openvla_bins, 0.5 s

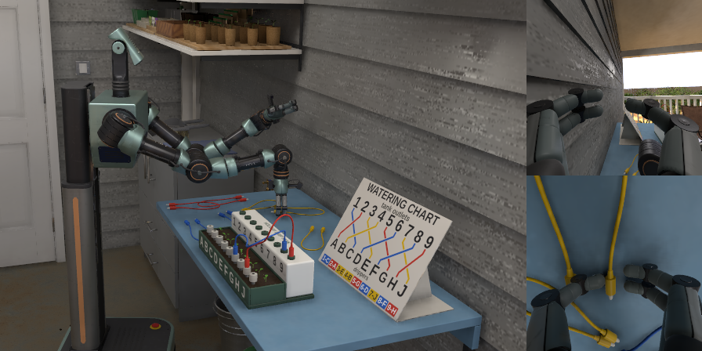R 63 148 2487, -2 96 28, 7 28 -96, 23, tips 0 -20 129, 12 19 131, -12 20 131. L 96 -271 2509, 46 -17 -87, -85 20 -49, 27, tips 0 23 130, 12 -22 131, -12 -22 131. Base. Camera 842, 2 -96 -28

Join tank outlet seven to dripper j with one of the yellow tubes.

128 129 129 128 128 128 26 128 133 128 128 124 128 128 124 128 128 128 128 128 128 128 56 128 128 128 128 128 128 128 128 128 128 128 128
